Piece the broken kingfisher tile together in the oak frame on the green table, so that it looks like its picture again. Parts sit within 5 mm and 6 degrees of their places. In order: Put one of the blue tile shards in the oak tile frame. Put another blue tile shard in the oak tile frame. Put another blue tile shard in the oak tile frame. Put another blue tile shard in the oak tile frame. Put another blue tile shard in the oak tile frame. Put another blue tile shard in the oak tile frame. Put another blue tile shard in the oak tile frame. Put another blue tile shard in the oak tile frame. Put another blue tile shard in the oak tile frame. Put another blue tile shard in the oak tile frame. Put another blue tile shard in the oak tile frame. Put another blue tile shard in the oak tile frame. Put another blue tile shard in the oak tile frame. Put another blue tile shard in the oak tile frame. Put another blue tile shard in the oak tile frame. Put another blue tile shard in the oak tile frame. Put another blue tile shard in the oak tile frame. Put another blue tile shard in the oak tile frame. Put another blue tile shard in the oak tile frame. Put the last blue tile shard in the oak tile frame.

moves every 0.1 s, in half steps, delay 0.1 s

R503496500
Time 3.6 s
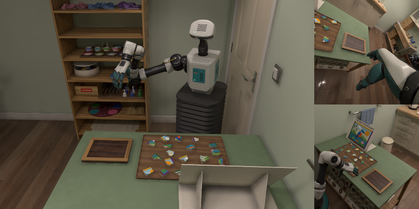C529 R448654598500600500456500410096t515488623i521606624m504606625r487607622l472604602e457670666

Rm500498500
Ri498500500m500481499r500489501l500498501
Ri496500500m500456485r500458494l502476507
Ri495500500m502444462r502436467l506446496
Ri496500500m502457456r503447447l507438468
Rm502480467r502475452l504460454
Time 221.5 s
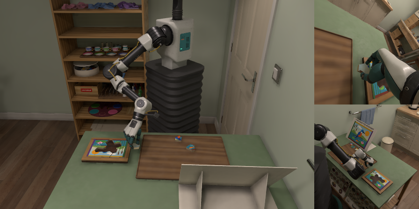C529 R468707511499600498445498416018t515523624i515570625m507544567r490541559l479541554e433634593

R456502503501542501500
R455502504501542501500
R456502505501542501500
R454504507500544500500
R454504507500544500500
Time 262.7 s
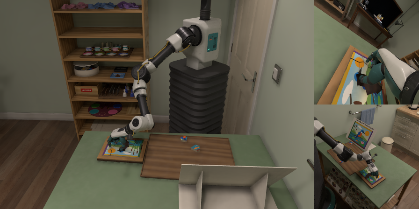C529 R441716519479598504405478521034t515513624i515580625m507544574r490541565l478540559e477632581

R519494512
R511494503
R509496497
R506496495
R500496497
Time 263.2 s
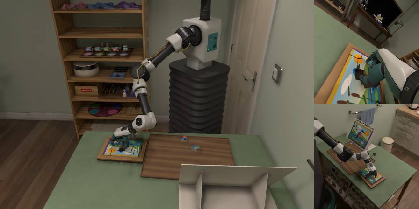C529 R445716520479598504405478521033t515514624i515580625m507544574r490541566l479539560e476631582

R497496500
hold
hold
hold
R503482500
R501472504
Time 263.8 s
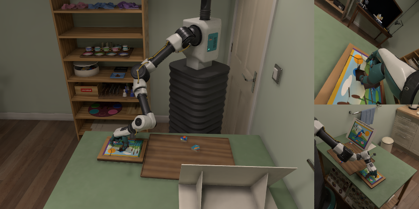C529 R444716520479598505405478521033t515514624i515580625m507544574r490541566l479539560e475630582

R499474523
R498488542
R500506535
R502518517
R501516504
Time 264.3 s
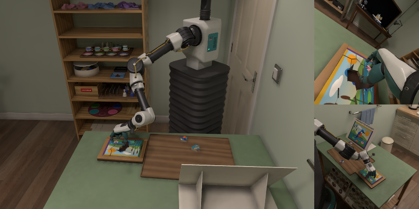C529 R444714526479598504405478521033t515514624i515580625m507544574r490541566l479539560e471624584

R499506501
R496498501
R494496503
R500494503
R506494500
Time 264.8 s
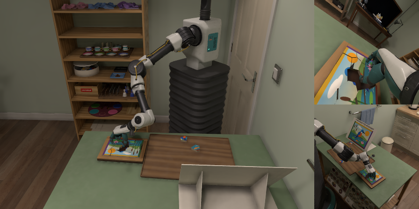C529 R443716526479598505405478521034t515513624i515580625m507544574r490541566l479539560e472626584

hold
hold
hold
R492496486
R484496471501500501500
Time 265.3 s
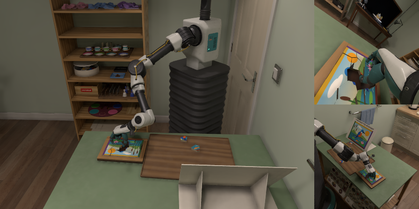C529 R443716526479598505405478521034t515513624i515580625m507544574r490541566l479539560e472626584

R485496475
R492496488
R494496497
R496496498
R501496499
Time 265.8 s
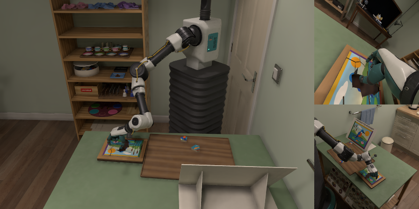C529 R440716522478598505405478520034t515513624i515580625m507544574r490541566l479539560e474629583

R506496500
hold
hold
R503494500
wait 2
R503482500
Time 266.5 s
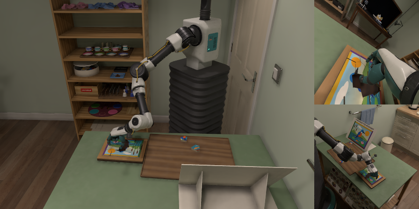C529 R440716521478598505405478520034t515513624i515580625m507544574r490541566l479539560e475629582

R508472506
R530474532
R550488560
R543506553
R522518523
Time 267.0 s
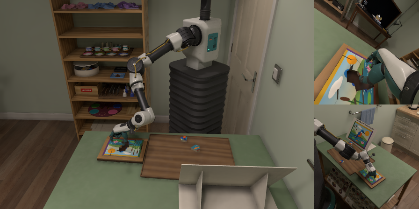C529 R444712527478597505405478520034t515513624i515580625m507544574r490541566l479539560e469620582

R507518504
R507506499
R510498499
R511496500
R506496500
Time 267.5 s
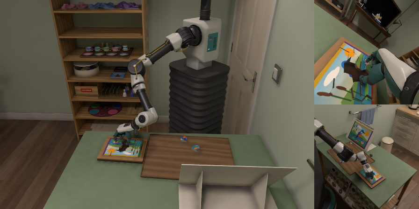C529 R448716530478598505405478520034t515513624i515580625m507544574r490541566l479539560e471625586

R499496499
hold
hold
hold
R503488500
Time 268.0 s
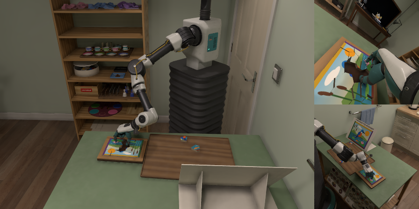C529 R448716529478598505405478520033t515513624i515580625m507544574r490541566l479539560e471625586

R503480500
R501472499
R504470499
R520470492500504497500
R542468486500506494500
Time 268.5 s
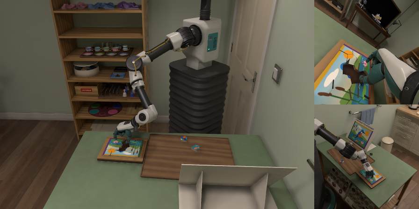C529 R449711529479598505405478521033t515513624i515580625m507544574r490541566l479539560e468616581

R569466477502512490500
R589466472503514486500
R599472471505518482500
R600480478504518480500
R602494487504518477500
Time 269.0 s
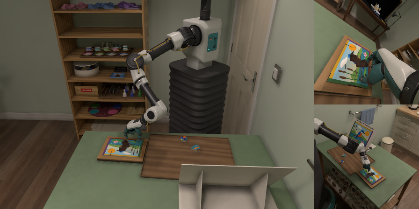C529 R470705522492599509406489533033t515513624i515580625m507544574r490541566l479539560e471616573

R599506492502516476500
R592518493501514477500
R578522493501512483500
R558524495500508489500
R541522497499506493500
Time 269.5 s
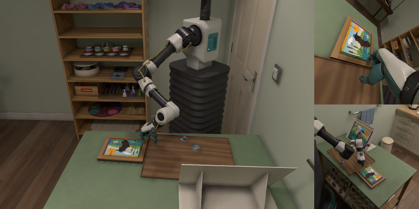C529 R491709520509599509410504543033t515513624i515580625m507544574r490541566l479539560e481634576

R521514499499502496500
hold
hold
hold
hold
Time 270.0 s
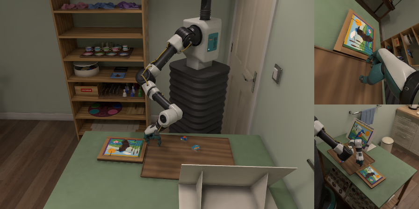C529 R493711520511599509410506544033t515513624i515580625m507544574r490541566l479539560e483637577

hold
R500496500
hold
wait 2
R501510501
R503524500
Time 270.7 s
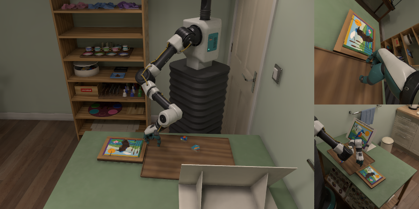C529 R493712520511599509410506544033t515513624i515580625m507544574r490541566l479539560e484638577

R503530500
R503524500
R501516501
R501508501
R500502500
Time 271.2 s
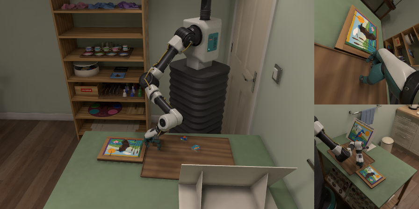C529 R493718520511599509410506544033t515513624i515580625m507544574r490541566l479539560e488643579

R496498501
R492496500
R486496499
R482496498
R477498499
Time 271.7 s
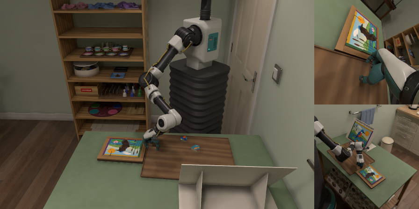C529 R491718520512599509410507544032t515513624i515576625m507544574r490541566l479539560e488643578

R469498499i500506501
R462500497i500510501
R455500498i500514501
R455502498i501514501
R453500500i501517501
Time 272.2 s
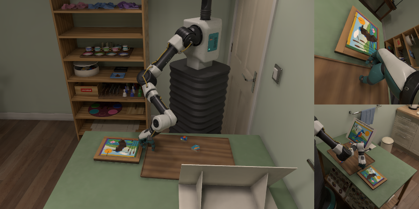C529 R483718519512599509410507544030t515513624i515572625m507544574r490541566l479539560e484638577

R453500500i501518500
R455502501i501519500
R457502501i501518500
R463500501i501517500
R469500502i502517500
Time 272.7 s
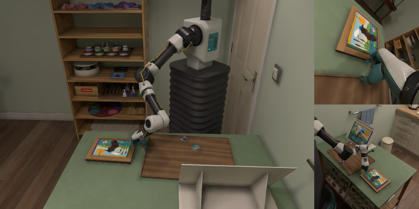C529 R475718518511599509410506544032t515513624i515578625m507544574r490541566l479539560e481635576

R477500502i502516499
R484500501
R494498503
R503494503
Ri501510499
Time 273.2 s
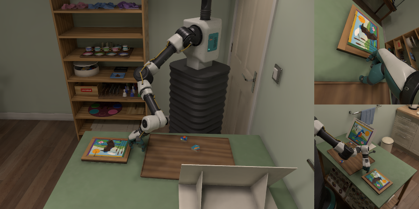C529 R472718518511599509410506544036t515513624i516584625m507544574r490541566l479539560e480633576

Ri500508499
Ri500506500
Ri499505500
Ri499504500
R498488504i499503500
R500474503i499502500
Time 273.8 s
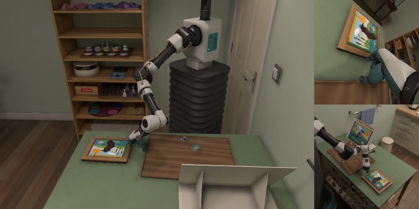C529 R472718518512599509410507544037t515513624i516586626m507544574r490541566l479539560e479632576

R499460501i499501500
R500450500i500497500
R501456501i500494500
R504472502i500494500
hold
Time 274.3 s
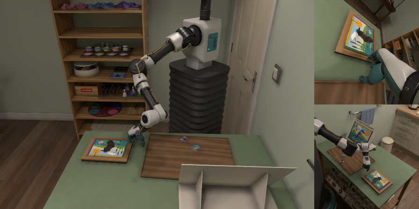C529 R471710518511599508410506544036t515513624i515584626m507544574r490541566l479539560e474620572

hold
hold
B499500499
B492498490
B480496475
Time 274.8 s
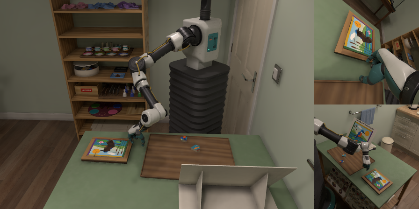C529 R470709520511599509411506545034t515513624i515581626m507544574r490541566l479539560e472618573

B469494460
B462493451
B462493452
B470494462
B484496480
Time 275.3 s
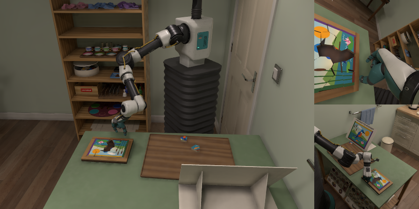C529 R439710551513599506419507558034t515513624i515581626m507544574r490541566l479539560e451618602

hold
hold
hold
hold
hold
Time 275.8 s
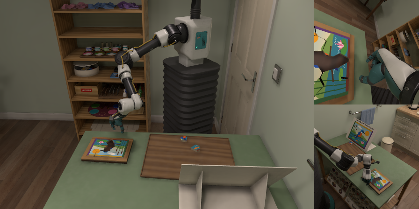C529 R440709551512599507419506559034t515513624i515581626m507544574r490541566l479539560e450618604

hold
hold
hold
R504496499
hold
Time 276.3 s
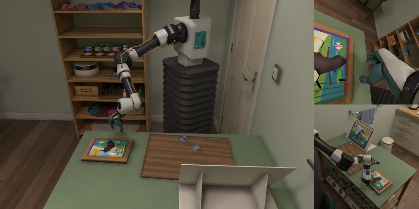C529 R439709552513599507419506559034t515513624i515581626m507544574r490541566l479539560e449618604

hold
R497488491499496501500
R491480478497488503500
R483476458497480506500
R477478443496472507500
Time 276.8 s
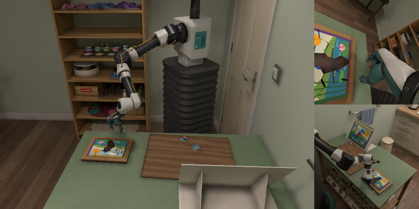C529 R437707548510599506415506552034t515513624i515581626m507544574r490541566l479539560e450618603

R473486433496468507500
R470494430494466508500
R471504431493466507500
R471510431491464508500
R471516437493468507500
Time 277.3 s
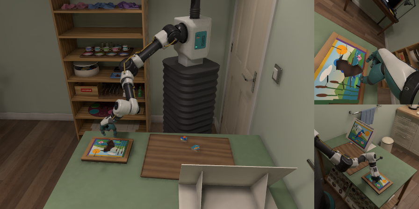C529 R428707530504600504404503526034t515513624i515581626m507544574r490541566l479539560e459632600

R477522445493472507500
R483522458494478505500
R490522471496484504500
R495514486497490503500
R500506494
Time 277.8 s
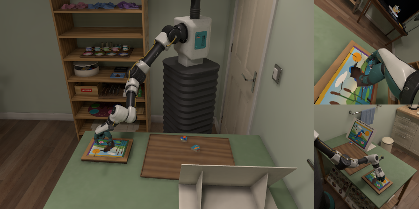C529 R424712521501600501401501510034t515513624i515581626m507544574r490541566l479539560e468639595

hold
hold
hold
hold
R514508512501502516500
R526518519502502528500
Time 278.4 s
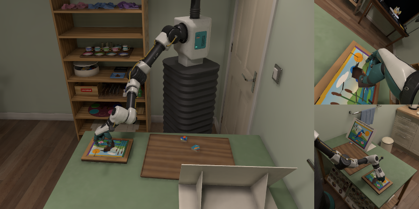C529 R424713520499600500400499509034t515513624i515581626m507544574r490541566l479539560e469640594

R528518515501500524500
R517504503
R506496497500500503500
R503496497
hold
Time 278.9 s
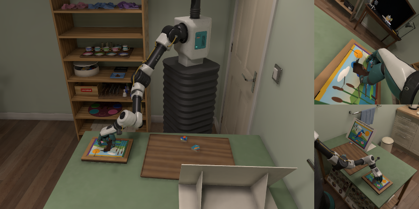C529 R427716522486599501401486509034t515513624i515581626m507544574r490541566l479539560e475646595

R500496503
R500496506
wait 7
R503496503
hold
hold
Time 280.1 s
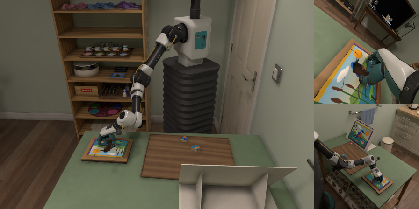C529 R427716522486599501401486509034t515513624i515581626m507544574r490541566l479539560e475646596

hold
R501484501
R500474508
R491476541
R486490576
R487504572
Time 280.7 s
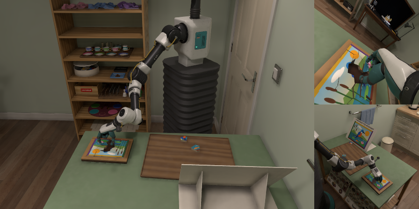C529 R425713529486599501401486509034t515513624i515581626m507544574r490541566l479539560e465641604

R494516538
R503514509
R508508500
R511498500
R511496503
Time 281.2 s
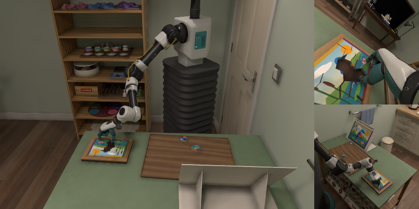C529 R425716534486599501401486509034t515513624i515581626m507544574r490541566l479539560e463641607

R506496503
R500496500
hold
hold
hold
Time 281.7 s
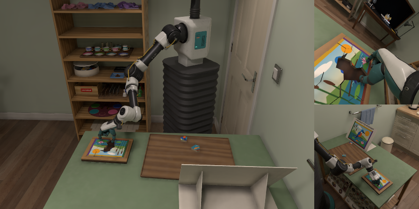C529 R425716534486599501401486509034t515513624i515581626m507544574r490541566l479539560e463641607

hold
R501486501
R503476497
R505478479
R508488462
R508506468
